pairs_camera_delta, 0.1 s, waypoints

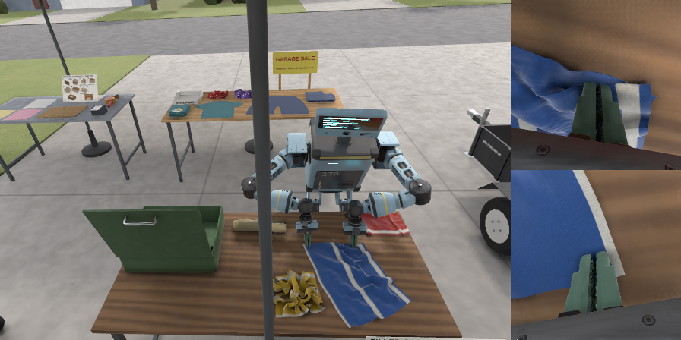R 278 390 1633, 10 98 15, -100 9 2, 4. L 510 392 1612, 4 96 27, 100 -2 -8, 3. Base. Camera 1265, -5 -83 -56

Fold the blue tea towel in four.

R: position x=-10 y=-9 z=+20 rotation rx=+0.8 ry=+0.0 rz=+0.0 grip=+3 | L: position x=-5 y=-12 z=+21 rotation rx=+0.2 ry=+0.2 rz=-0.1 grip=+3 | base forward=+0 left=+0 turn_left=+0.0
